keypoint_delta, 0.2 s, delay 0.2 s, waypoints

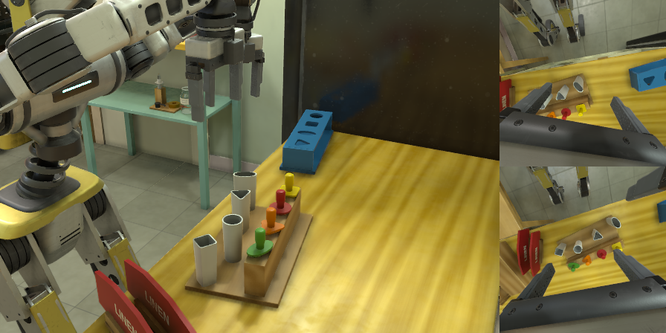R -56 336 915, 0 100 0, 50 0 87, 110. L -35 385 1093, -4 100 -4, 76 6 65, 110. Base. Camera 1497, 0 45 89, 100 0 0

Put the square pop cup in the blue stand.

R500500500 L498498497508494507507506507 B500500500
